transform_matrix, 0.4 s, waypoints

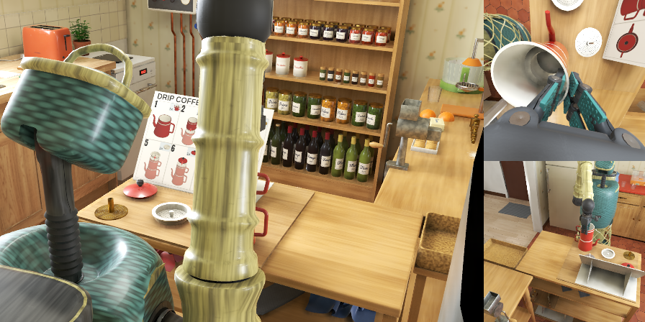R 682 -114 219, 0 0 -100, 94 -35 0, 9. Base. Camera -508 -386 731, 90 21 -39, 24 -97 4
matrix: 0.347 0.938 -0.001 0.682 0.938 -0.347 -0.002 -0.114 -0.002 0.000 -1.000 0.219; gripper: 0.009
base: 0.000 0.000 0.000

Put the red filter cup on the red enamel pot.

matrix: 0.347 0.938 -0.004 0.682 0.938 -0.347 -0.001 -0.114 -0.002 -0.003 -1.000 0.216; gripper: 0.000
base: 0.000 0.000 -0.001
